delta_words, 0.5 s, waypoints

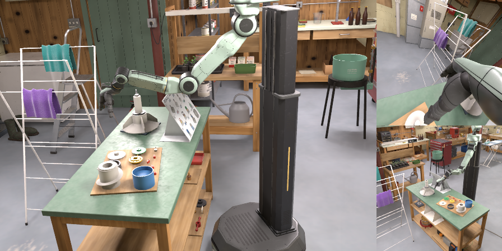R -508 709 1946, -21 97 -9, -58 -5 81, 79, tips 19 -13 148, 19 120 150, 8 52 90, -13 48 79. Base. Camera 982, -3 39 92, 100 7 0

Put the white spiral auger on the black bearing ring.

R right 11 down 26 near 171 tipaway 4 ccw 32 tipright 6 open 1t500500500i500505498m500500500r500500500 B500500500
